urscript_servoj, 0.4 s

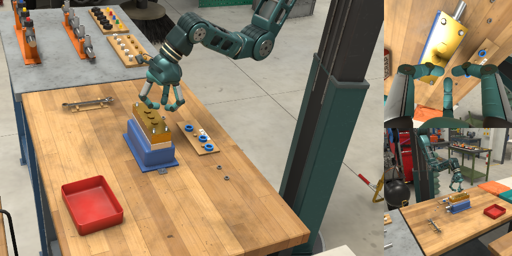R joints -32 21 96 -9 -79 -167, 492 233 143, -1 0 -100, -96 -29 1, 17, tips 0 -17 137, 15 8 136, -15 8 136. Torso joints 837. Base. Camera 582 1321 807, -14 -82 -55, -99 10 9
servoj([-0.5531, 0.3708, 1.6734, -0.1641, -1.3704, -2.9098])
rq_move(225)
set_thumb([0.000, -0.017, 0.137])
set_index([0.015, 0.008, 0.136])
set_middle([-0.015, 0.008, 0.136])
set_torso([0.837])
set_base([0.000, 0.000, 0.0000])

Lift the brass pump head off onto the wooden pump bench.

servoj([-0.5492, 0.3704, 1.6661, -0.1674, -1.3602, -2.9116])
set_index([0.015, 0.009, 0.136])
set_middle([-0.015, 0.009, 0.136])
set_base([0.000, 0.000, 0.0002])
